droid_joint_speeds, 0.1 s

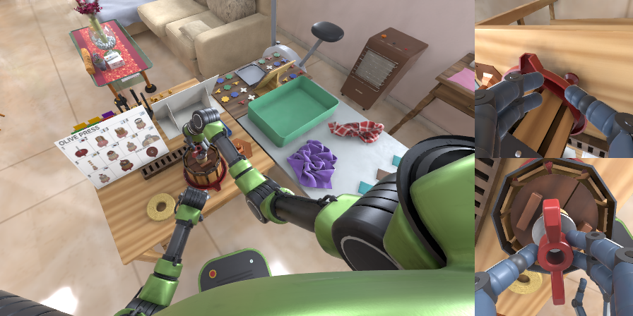R joints -20 24 82 23 -73 145, 620 13 1017, 0 0 -100, -58 -82 0, 25, tips 0 -22 144, 12 20 146, -12 21 146. L joints -30 -10 102 -24 -90 -43, 438 52 890, 39 -33 -86, -9 91 -40, 21, tips 0 20 145, 12 -19 147, -12 -19 147. Torso joints 767. Base. Camera 100 -19 1757, 49 -14 -86, -28 -96 0

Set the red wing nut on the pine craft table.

[0.11, -0.05, 0.39, -0.01, -0.33, 0.11, 0.92, 0.000, 0.000, 0.000, 0.000, 0.000, 0.000, 0.000, 0.000, 0.000, 0.00, 0.00, 0.00, 0.00, 0.00, 0.00, 0.83, 0.000, 0.000, 0.000, 0.000, 0.000, 0.000, 0.000, 0.000, 0.000, 0.000, 0.000, 0.000, 0.00]
